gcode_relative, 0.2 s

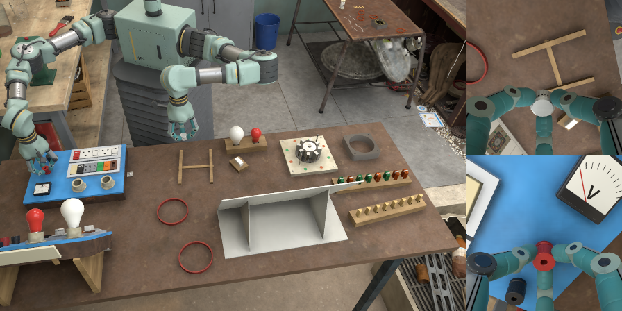R 628 -171 876, 0 0 -100, 55 -84 0, 17, tips 0 -16 147, 14 9 146, -13 8 147. L 393 289 1000, 0 0 -100, -80 -60 0, 19, tips 0 16 146, 16 -10 146, -16 -9 146. Base. Camera 1208 791 1903, -64 -24 -73, -36 93 1

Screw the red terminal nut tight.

T1 G91 G1 X-0.1 Y0.5 Z-0.1 A0.0 B0.1 C-24.9 S1.5
T1 M100 (thumb) 0.0 2.1 -1.8
T1 M100 (index) -2.3 -1.9 -2.1
T1 M100 (middle) 2.6 -2.1 -3.0
T2 G91 G1 X0.0 Y0.0 Z0.0 A0.0 B0.0 C0.0 S4.4
